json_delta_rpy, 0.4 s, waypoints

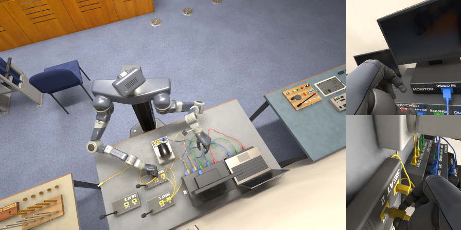R 545 129 69, 77 28 -57, -36 93 -2, 3, tips 15 34 124, 16 61 125, 6 45 63, -10 43 56, -22 42 51. L 412 471 315, 47 2 -88, -61 -72 -34, 16, tips 15 -25 124, 16 -69 125, 6 -43 74, -10 -40 66, -22 -39 59. Base. Camera 687 261 1477, -43 2 -90, 4 100 0

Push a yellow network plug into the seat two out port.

{"right": {"position": {"x": 1.4, "y": -0.8, "z": -7.2}, "rotation": {"roll": -0.1, "pitch": 0.1, "yaw": 0.0}, "grip": 0.00, "thumb": {"thumb_x": 3.4, "thumb_y": 25.8, "thumb_z": -10.6}, "index": {"index_x": 4.4, "index_y": -25.6, "index_z": -11.5}, "middle": {"middle_x": 0.0, "middle_y": 0.0, "middle_z": 1.0}, "ring": {"ring_x": -0.3, "ring_y": -0.5, "ring_z": -0.3}, "little": {"little_x": 0.7, "little_y": -0.8, "little_z": 0.6}}, "left": {"position": {"x": 0.3, "y": 0.0, "z": -0.1}, "thumb": {"thumb_x": -0.1, "thumb_y": -0.6, "thumb_z": 0.0}, "index": {"index_x": -0.1, "index_y": 0.4, "index_z": 0.0}, "middle": {"middle_x": -0.1, "middle_y": 0.0, "middle_z": 0.2}, "ring": {"ring_x": 0.0, "ring_y": -0.1, "ring_z": -0.1}, "little": {"little_x": 0.2, "little_y": 0.0, "little_z": 0.0}}, "base": {"forward": 0.1, "left": 0.0, "turn_left": 0.0}}
